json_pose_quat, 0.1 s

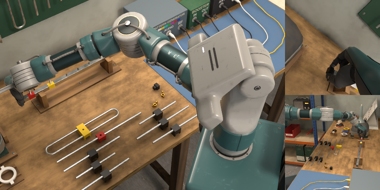R 728 -213 72, 1 -2 -100, 84 -55 2, 5, tips 17 34 124, 16 63 125, 7 45 63, -10 43 56, -22 42 51. Base. Camera 71 468 1086, 21 -62 -76, -95 -32 0
{"arm": {"position": [0.728, -0.213, 0.072], "rotation": [0.009, 0.880, 0.475, -0.001], "gripper": 0.005, "thumb": [0.017, 0.034, 0.124], "index": [0.016, 0.063, 0.125], "middle": [0.007, 0.045, 0.063], "ring": [-0.010, 0.043, 0.056], "little": [-0.022, 0.042, 0.051]}, "base": [0.000, 0.000, 0.000]}

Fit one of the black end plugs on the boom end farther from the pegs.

{"arm": {"position": [0.727, -0.214, 0.072], "gripper": 0.000, "thumb": [0.018, 0.046, 0.120], "index": [0.018, 0.052, 0.121], "little": [-0.021, 0.041, 0.051]}}
